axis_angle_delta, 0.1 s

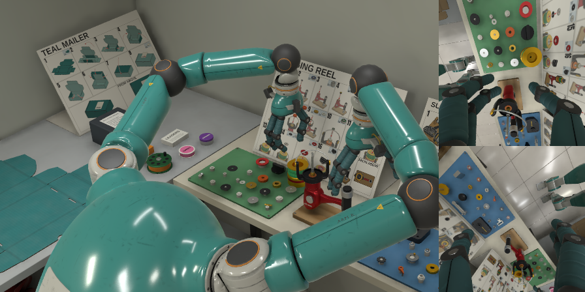R 482 -156 254, 1 0 -100, -90 43 0, 126, tips 0 -75 146, 12 74 147, -12 74 147. L 575 179 171, 0 0 -100, 100 -8 0, 52, tips 0 37 146, 12 -37 147, -12 -25 147. Base. Camera -537 -1011 1153, 51 69 -52, 77 -63 -8

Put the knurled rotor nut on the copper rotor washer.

left position: 0.2 2.2 -1.8; rotation: 0.00 0.00 1.00 8.5; gripper: 3.5; thumb: 0.0 -1.2 0.0; index: 0.0 1.2 0.0; middle: 0.0 0.2 0.0
base: 0.0 0.0 0.0
